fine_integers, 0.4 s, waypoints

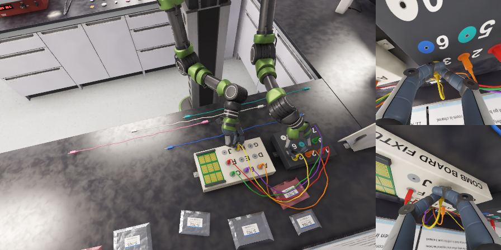R 636 -82 74, 52 13 -84, -49 85 -17, 0, tips 0 -3 143, 12 -3 142, -12 16 147. L 739 155 74, 53 -1 -85, 32 93 19, 0, tips 0 6 143, 12 4 141, -12 -13 146. Base. Camera 973 -334 920, -51 7 -86, 24 97 -6
63600,-8155,7433,-7227,24740,-320,0,0,-315,14262,1152,-338,14220,-1152,1561,14666,73890,15527,7353,4959,25400,1337,0,0,597,14347,1151,450,14075,-1152,-1290,14588,0,0,0

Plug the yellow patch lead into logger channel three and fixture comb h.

63642,-8112,7513,-7240,24754,-363,0,0,-313,14245,1151,-262,14189,-1151,1476,14700,73944,15548,7444,4957,25415,1353,0,0,608,14260,1152,552,14075,-1151,-1193,14603,-2,-39,-1
